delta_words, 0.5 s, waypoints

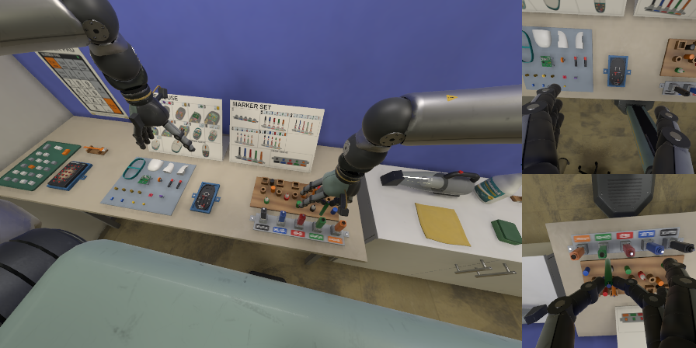R 209 490 246, 0 100 1, -99 0 17, 7, tips 0 -13 144, 23 80 144, 0 11 146, -23 78 145. L -287 379 389, 0 100 0, 98 0 -21, 126, tips 0 76 145, 23 -74 147, 0 -74 147, -23 -74 147. Base. Camera 709, 0 81 58, 100 0 0

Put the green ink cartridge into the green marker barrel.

R right 14 down 7 near 10 tipaway 0 close 7t500507497i500500500m500488495r500500500 L away 1 B500500500
